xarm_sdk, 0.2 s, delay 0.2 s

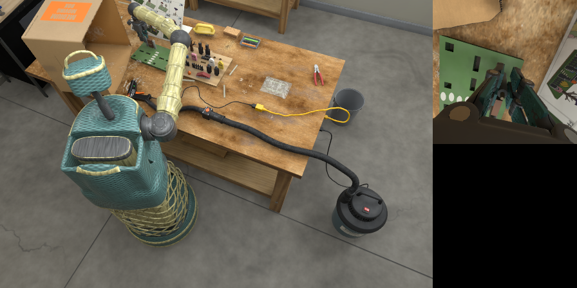R 928 35 952, 0 0 -100, 89 -46 0, 14. Base. Camera -813 -590 2486, 50 6 -86, 2 -100 -6
arm.set_servo_cartesian([928.2, 35.0, 951.9, -180.0, 0.1, 62.5])
arm.set_gripper_position(109)
base.move(0.0, 0.0, 0.0)

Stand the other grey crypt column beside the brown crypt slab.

arm.set_servo_cartesian([927.8, 34.0, 949.6, -180.0, 0.1, 62.5])
arm.set_gripper_position(62)
